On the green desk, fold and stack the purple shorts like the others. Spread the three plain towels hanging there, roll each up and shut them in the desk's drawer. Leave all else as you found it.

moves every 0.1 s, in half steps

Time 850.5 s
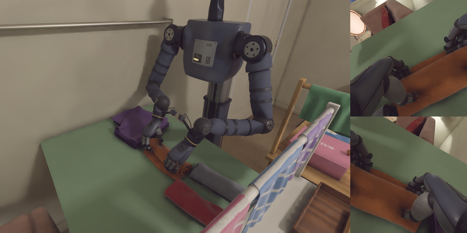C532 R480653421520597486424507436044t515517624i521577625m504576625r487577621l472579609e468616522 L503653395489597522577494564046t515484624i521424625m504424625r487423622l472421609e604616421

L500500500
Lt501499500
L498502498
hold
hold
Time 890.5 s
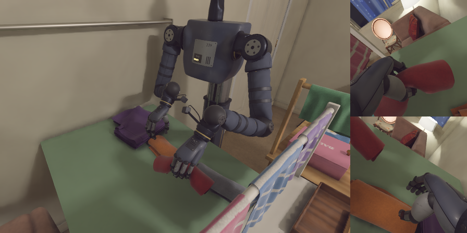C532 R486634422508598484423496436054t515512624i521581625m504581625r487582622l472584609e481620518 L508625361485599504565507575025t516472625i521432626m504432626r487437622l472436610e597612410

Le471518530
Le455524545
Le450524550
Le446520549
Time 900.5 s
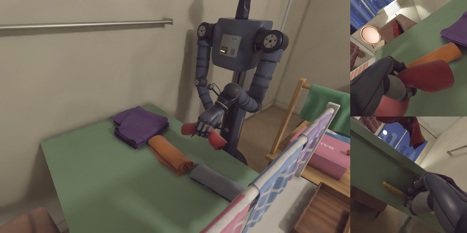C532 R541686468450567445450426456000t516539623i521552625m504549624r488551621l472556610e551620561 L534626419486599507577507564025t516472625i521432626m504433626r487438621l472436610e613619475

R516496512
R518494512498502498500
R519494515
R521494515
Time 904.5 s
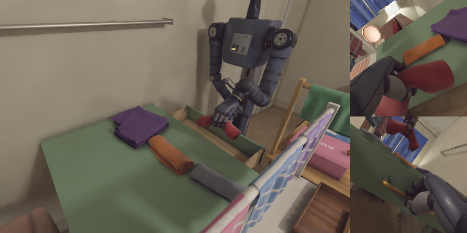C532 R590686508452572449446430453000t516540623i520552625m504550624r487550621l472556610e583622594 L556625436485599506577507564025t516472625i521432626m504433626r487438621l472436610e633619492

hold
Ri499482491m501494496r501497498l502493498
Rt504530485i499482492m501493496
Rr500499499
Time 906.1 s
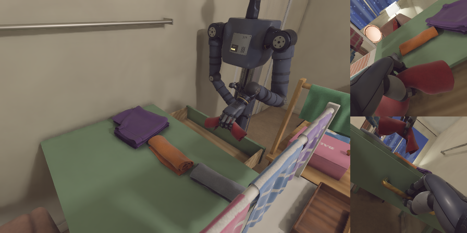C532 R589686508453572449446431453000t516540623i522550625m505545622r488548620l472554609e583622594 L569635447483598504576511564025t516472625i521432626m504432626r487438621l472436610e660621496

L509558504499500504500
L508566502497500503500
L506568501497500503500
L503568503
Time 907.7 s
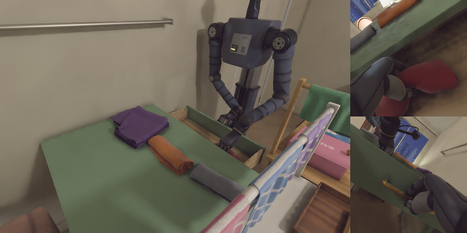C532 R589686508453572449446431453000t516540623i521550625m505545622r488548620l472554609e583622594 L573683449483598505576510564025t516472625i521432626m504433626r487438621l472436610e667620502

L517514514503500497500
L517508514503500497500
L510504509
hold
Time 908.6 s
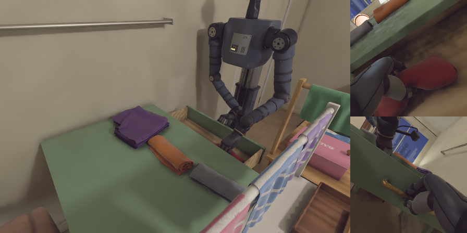C532 R589686508453572449446431453000t516540623i521550625m505545622r489548619l472554609e583622594 L576686452485599506577507564025t516472625i521432626m504433626r487438621l472436610e668620503

L498516498500504500500
L498512498500504500500
L497508495500504500500
L494504492500504500500r500501500
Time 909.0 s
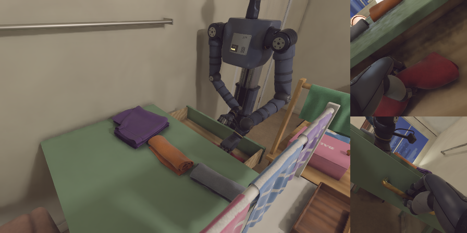C532 R589686508453572449446431453000t516540623i521550625m505545622r489548619l472554609e583622594 L575689451486599507579507561025t516472625i521432626m504433626r487438621l472436610e668620500

L492502490500504500500
L489500485500504500500
L488500483
L485500484500502500500
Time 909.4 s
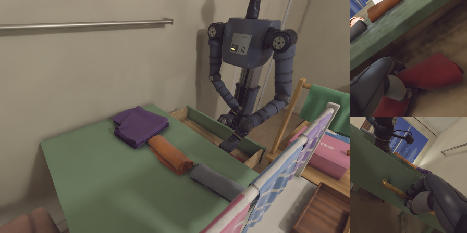C532 R589686508453572449446431453000t516540623i521550625m505545622r489548619l472554609e583622594 L573690448486599507580507559025t516472625i521432626m504433626r487438621l472436610e666619496

L490500490
hold
hold
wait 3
L500500502t499499500i500501500r500498500l500498500
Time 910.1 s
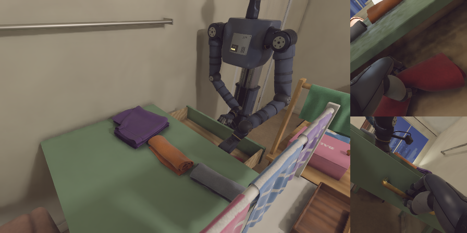C532 R589686508453572449446431452000t516540623i521550625m505545622r489548619l472554609e583622594 L572690447486599507581507559025t516472625i521432626m504433626r487438621l472436610e665619494

Lt499503500i500498500m500498500r500493500l500493500
Lr500492500l500492500
L502500500t499507499i500494499m500494499r500490500l500490500
Lt499503499i500498499m500498499r500497500l500497500
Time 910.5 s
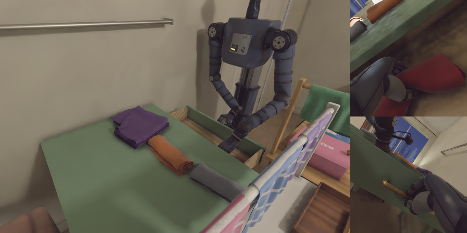C532 R589686508453572449446431452000t516540623i521550625m505545622r489548619l472554609e583622594 L572690447486599507581507559032t516477625i521429625m504430625r487430622l472427610e665619494

Lt499508499i500494500m500494500r500494500l500494500
Lt500504500i500497500m500497500
Lt500506500i500494500m500494500r500493500l500493500
L500498500498500502500t500503500i500497500
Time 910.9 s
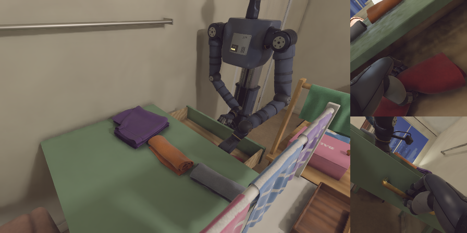C532 R589686508453572449446431452000t516540623i521550625m505545622r489548619l472554609e583622594 L572690447486599507581507559044t515483624i521424625m504424625r487423622l472421610e665619494

Lt500505500i500495500m500495500r500495500l500495499
Lt500503500
L500500500t500505500i500495500m500495500r500496500l500496500
Rt504530485
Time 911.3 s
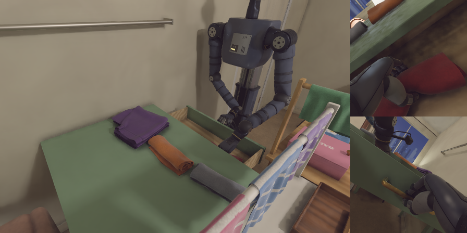C532 R589686508453572449446431452000t516540623i521550625m505545622r489548619l472554609e583622594 L572690447486599506581508559054t515488624i521418625m504419625r487418622l472415609e665619495

Lt500505500i500496500m500495500r500495500l501498501
Ll500497500
Lt500504500i500496500m500496500r500495500l501498500
Ll500497499
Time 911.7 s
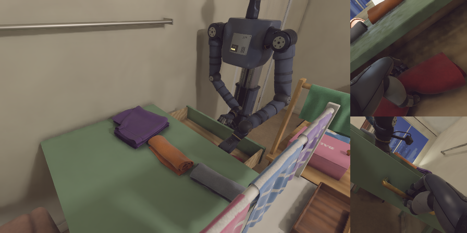C532 R589686508453572449446431453000t516540623i521550625m505545622r489548619l472554609e583622594 L572690447485599506581508559064t515493624i521414625m504414625r487413622l473411609e665619495

L500498500t500504500i500495500m500495500r500496500l500496498
Li500497500m500497500
L502498500500500502500t500505500i500495500m500495500r500496500l500495498
hold
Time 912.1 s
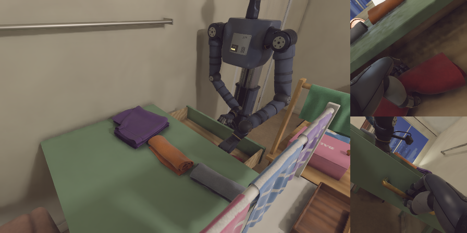C532 R589686508453572449446431453000t516540623i521550625m505545622r489548619l472554609e583622594 L572690447485599506580509559073t515497624i521409625m504409625r487409622l473407607e665619495

L502494500500500502500i500498500
L502486502497500503500
L502480502497500503500
L503474503497500503500
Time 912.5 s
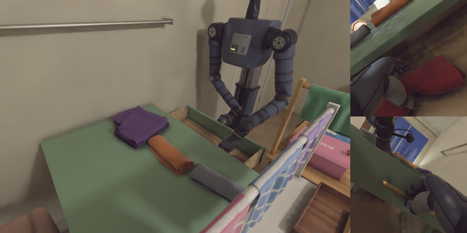C532 R589686508453572449446431453000t516540623i521550625m505545622r489548619l472554609e583622594 L572687447483598505580511559078t515499624i521407625m504407625r487407622l473405607e667619496

L505470503497500503500
L503468505497500503500
L505468505
L507470506500500502500
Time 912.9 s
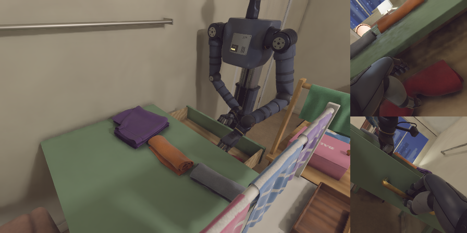C532 R589686508453572449446431453000t516540623i521550625m505545622r489548619l472554609e583622594 L573680448481598503580514558078t515499624i521407625m504407625r487407622l473405607e670619498

L509470506497500503500
L512468511497498503500
L512466511
L512468511500498502500
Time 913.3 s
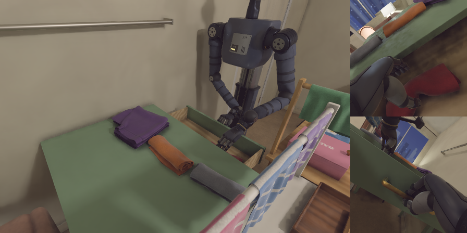C532 R589686508453572449446431453000t516540623i521550625m505545622r489548619l472554609e583622594 L575673450479598501579517559078t515499624i521407625m504407625r487407622l473405607e674618501

L509480506
hold
L500500500
hold
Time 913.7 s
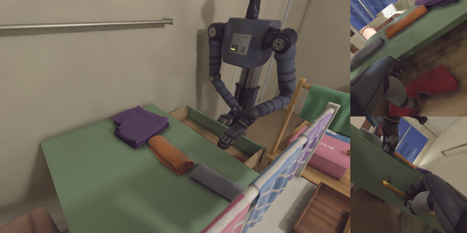C532 R589686508453572449446431452000t516540623i521550625m505545622r489548619l472554609e583622594 L576670450478598501579517559078t515499624i521407625m504407625r487407622l473405607e676617502

L502500498t500499500i500501500m500501500r501501500l500502501
L519500490499492496500t501494500i500503500m500502500
L535504479499484494500t500497500i500503500m500503500r500503500
L540506476500480492500t500495500i500503500l500502501
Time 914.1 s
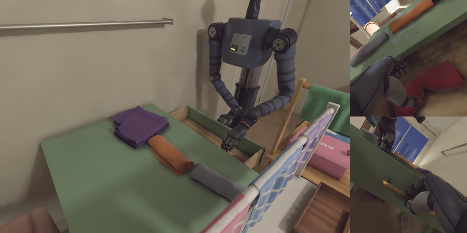C532 R589686508453572449446431453000t516540623i521550625m505545622r489548619l472554609e583622594 L581671447481598499574515566071t515496624i521410625m504409625r488409622l473407608e676617504

L536508477498480491500t500499500i500503500m500503500r500503500l500503501
L531512480498480491500t500496500m500501500r500502500
L526514483500480490500t500491500i500505500m500502500r500503500l500503501e487504520
L521516490500480490500t500498500i500502500m500501500e490504510
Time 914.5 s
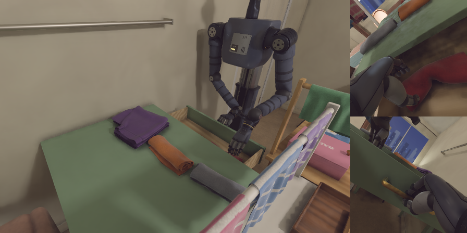C532 R589686508453572449446431453000t516540623i521550625m505545622r489548619l472554609e583622594 L588674443489599496564510576062t515489624i521414625m504411625r487412622l473410609e674618510

L514516493498482491500t500502500m500503500e488504506
L507524495497488493500t500504500e495502495
L502530498499494496500e499500485
L502538498499496496500e496502491
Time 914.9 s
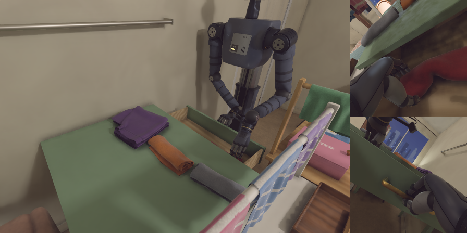C532 R589686508453572449446431452000t516540623i521550625m505545622r489548619l472554609e583622594 L590680442494600495558508581064t515493624i521414625m504413625r487413622l473411609e673619509

L502540500e492502492
Rt505530486r500498499l502494498 L502534500500496498500e494500490
L502526500501498496500t500499500i500501500r500504500l500503500e496500489
L499514496498506498500t500494500i500503500m500501500r500507500l500506500e505498479
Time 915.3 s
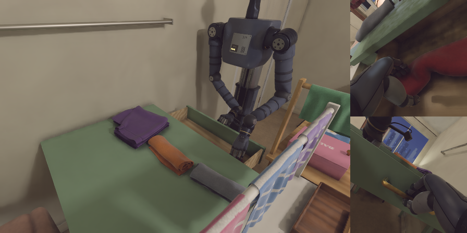C532 R589686508453572449446431453000t516540623i521550625m505545622r488548619l472554609e583622594 L590687442496600495557507582063t515492624i521414625m504414625r487415622l473413609e672619507

L496504491498514500500t500498500i500502500m500503500r500502500l500502500e514494466
L492502488500518500500t500496500i500503500m500502500r500504500l499503500e514492458
L491502486502518500500t500499500m500503500r500499500l500499500
L487500485502518500500t500496500i500502500m500501500r500504500l500504500
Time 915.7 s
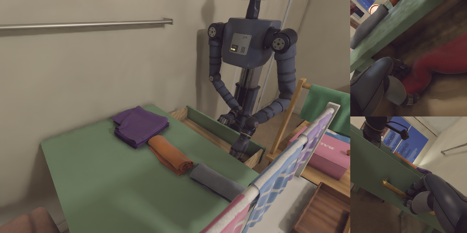C532 R589686508453572449446431452000t516540624i521550625m505545622r488548619l472554609e583623594 L588687439495600495567507574056t515488624i521418625m504417625r487418622l473416609e674618498

L487498485500518500500t500501500m500501500r500499500l500499500
L489500485500518500500t500501500
L489500487500518500500i500499500
L488500489500518500500
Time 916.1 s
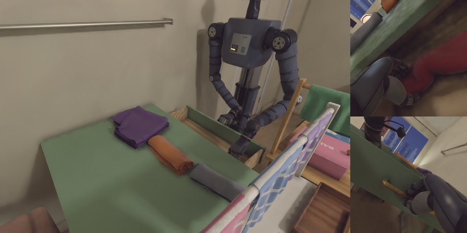C532 R589686508453572449446431452000t516540624i521550625m505545622r488548619l472554609e583623594 L585687436495600495577507563055t515488624i521418625m504418625r487418622l472415609e675615488

L488500489502518500500
L489500487502518500500m501500501
L491500488500516500500i501499501
L495500493500510500500
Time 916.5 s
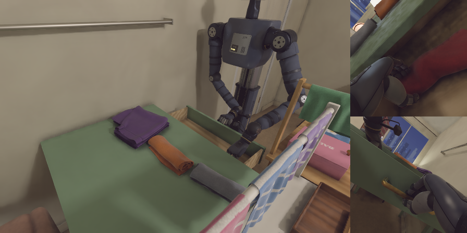C532 R589686508453572449446431452000t516540624i521549625m505545622r488548619l472554609e583623594 L583687433495600496584507553056t515489624i521418626m505418626r487418622l472415609e675611478

hold
hold
L500484502499498504500t500503500i500497500m499497500r500497500l500497500
L500470502499498506500t500504500i500495499m499495500r500496500l500496500
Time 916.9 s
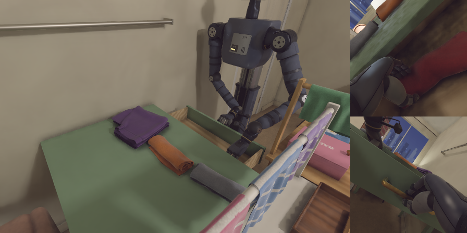C532 R589686508453572449446431452000t516540624i521549625m505545622r488548619l472554609e583623594 L583685434493600496584508553059t515490624i522416626m504416626r487416622l472413609e675611477

L502466502499498504500t500505500i500495499m499494499r500495500l501498500
L501466504501498504500t500504500r500496500l500497499
L500466508503498507500t500504500i499497500m500497500r500496500l500497499
L500466510503496507500t500504500i499497500m500497500r500496500l499496499
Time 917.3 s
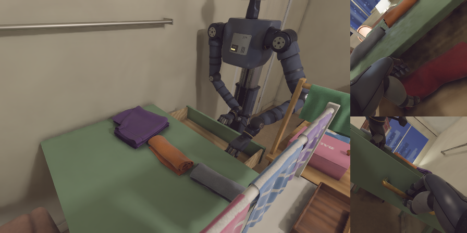C532 R589686508453572449446431452000t516540624i521549625m505545622r488548619l472554609e583623594 L583677435488599497583512555069t515495624i521411625m504411625r487411622l472409609e679609478

L498464516503494505500t500504500i500496500m501496500r500496500l500496499
L499466524503494505500t500504500i500497500m500496500r500497500l500497499
L500466529503494507500t500504500i500496500m500496500r500497500l500497499
L500468529503496505500
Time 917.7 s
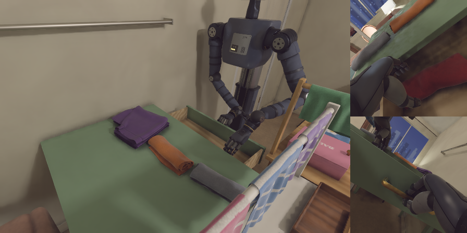C532 R589686508453572449446431452000t516540624i521549625m505545622r488548619l472554609e583623594 L583670440484599498580514559079t515500624i521406625m504406625r487406622l472405607e683610483

L500480516502498502500r500498500
hold
L500500502
hold
L499500504t500497500i500503500m500503500r500503500l500502501
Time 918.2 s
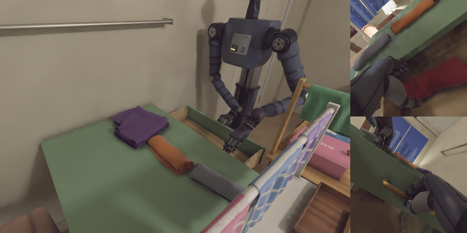C532 R589686508453572449446431452000t516540624i521549625m505545622r488548619l472554609e583623594 L582668442484599498579514559080t515501624i521406625m504406625r487405622l472404607e684610484

L487504520502500500500t501495500m500501500
L475506537t500497500i500503500m500503500l500503501
L469508544502500498500t500498500i500502500r500504500l500503501
L471510545t500493500i500505500m500504500r500506500l500505501
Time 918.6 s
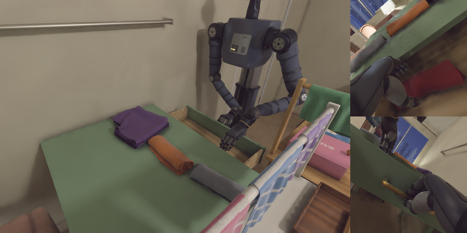C532 R589686508453572449446431452000t516540624i521549625m505545622r488548619l472554609e583623594 L578669449484599500579513560073t515497624i521409625m504408625r487409622l472408608e680613489

L475510539502500498500t500495500i500506500m500505500l500504501
L475512537t500496500i500506500m500505500r500505500l500506501
L475512535502500498500t500496500i500505500m500505500r500504500
L476512533t500496500i500505500m500505500r500505500l500505500
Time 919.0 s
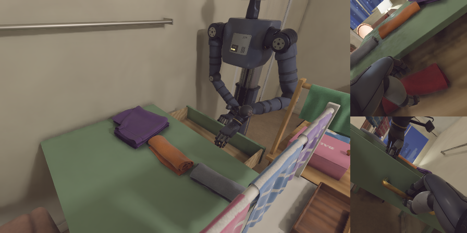C532 R589686508453572449446431452000t516540624i521549625m505545622r488548619l472554609e583623594 L572672457485599502579511560061t515491624i521416625m504414625r487416622l472415609e675617495

L476514533t500496500i500504500m500505500r500504500
L478516534502502498500t500496500i500505500m500505500r500505500l500504500
L478518532t500496500m500505500r500504500l500503500
L479520528t500496500i500505500m500505500r500505500l500505500
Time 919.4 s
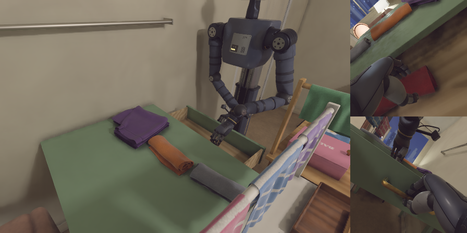C532 R589686508453572449446431452000t516540624i521549625m505545622r488548619l472554609e583623594 L567675464486599503580509559050t515486624i521422625m504421625r487421622l472420609e670619500

L484522523500502500500t500496500m500505500r500504500
L488524516500502498500t500496500
L494530507i500502500m500501500
L500536502i500501500m500501500
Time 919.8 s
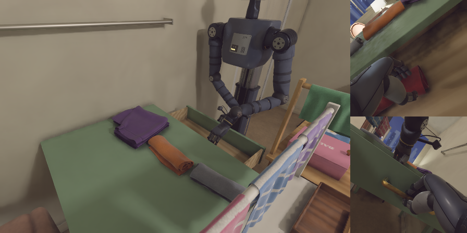C532 R589686508453572449446431452000t516540624i521549625m505545622r488548619l472554609e583623594 L564681468487599503581508559041t515482624i521425625m504425625r487425622l472423609e666620503

L502532500t500496500i500502500m500502500
L500526500t500499500i501500500m500501500
L498516498500498500500i500499500
L495504495500496500500i500499500m500499500
